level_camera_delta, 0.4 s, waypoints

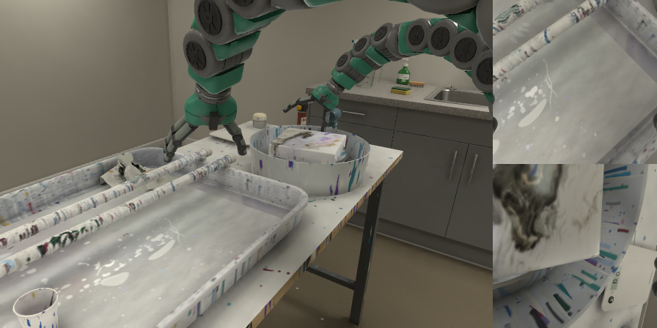R 207 353 1264, -56 81 18, -77 -59 26, 126, tips 0 -79 144, 12 74 147, -12 74 147. L -76 258 702, -14 87 47, 97 3 24, 126, tips 0 75 146, 12 -74 147, -12 -74 147. Camera 489, 1 38 93, 100 -2 0

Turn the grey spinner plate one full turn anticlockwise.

R497498502502499504500t500500499i500500500m500500500 L500500500500500500500t500500500i500501500
